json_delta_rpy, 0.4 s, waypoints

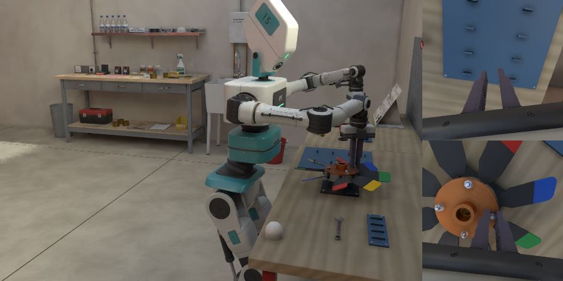R 467 22 100, 0 0 -100, 87 49 0, 12. L 410 400 187, 1 0 -100, -39 92 0, 22. Base. Camera 615 -1723 651, -40 88 -26, 91 42 -1

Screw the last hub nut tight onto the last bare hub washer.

{"right": {"position": {"x": 0.3, "y": -0.9, "z": 0.1}, "rotation": {"roll": -0.5, "pitch": -0.2, "yaw": -54.2}, "grip": 0.00}, "left": {"position": {"x": 0.0, "y": -0.2, "z": 0.1}}, "base": {"forward": -0.1, "left": 0.0, "turn_left": 0.0}}
